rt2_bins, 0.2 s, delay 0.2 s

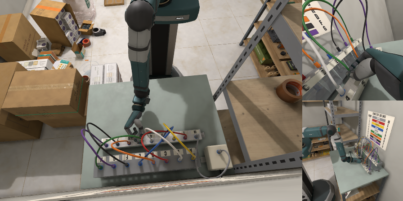R 713 -90 55, 84 44 -33, 46 -89 1, 0, tips 16 37 124, 16 55 126, 6 45 63. Base. Camera 884 -10 827, -44 -3 -90, -1 100 -3

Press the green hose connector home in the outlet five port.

0 128 128 130 128 128 128 234 128 122 129 127 134 129 128 128 133 128 128 128
